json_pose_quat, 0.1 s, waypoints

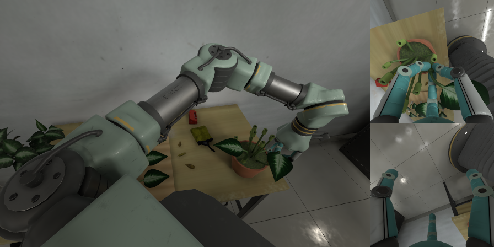R 253 -431 200, 0 0 -100, 17 99 0, 142, tips 0 -82 147, 71 41 147, -71 41 147. L 531 -2 217, 3 7 -100, -38 -92 -7, 6, tips 0 8 147, 11 -6 146, -10 -5 146. Base. Head 40 46. Camera 87 49 698, 53 45 -72, 64 -77 0
{"right": {"position": [0.253, -0.431, 0.200], "rotation": [0.000, -0.083, -0.997, -0.002], "gripper": 0.142, "thumb": [0.000, -0.082, 0.147], "index": [0.071, 0.041, 0.147], "middle": [-0.071, 0.041, 0.147]}, "left": {"position": [0.531, -0.002, 0.217], "rotation": [0.035, -0.980, 0.194, -0.007], "gripper": 0.006, "thumb": [0.000, 0.008, 0.147], "index": [0.011, -0.006, 0.146], "middle": [-0.010, -0.005, 0.146]}, "base": [0.000, 0.000, 0.000], "head": [0.698, 0.806]}

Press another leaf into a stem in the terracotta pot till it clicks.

{"right": {"position": [0.252, -0.431, 0.200], "rotation": [-0.001, -0.079, -0.997, -0.002]}, "left": {"position": [0.530, -0.002, 0.228], "rotation": [0.036, -0.980, 0.196, -0.008], "gripper": 0.000, "thumb": [0.001, -0.007, 0.139], "index": [-0.006, 0.005, 0.134], "middle": [0.008, 0.004, 0.134]}}
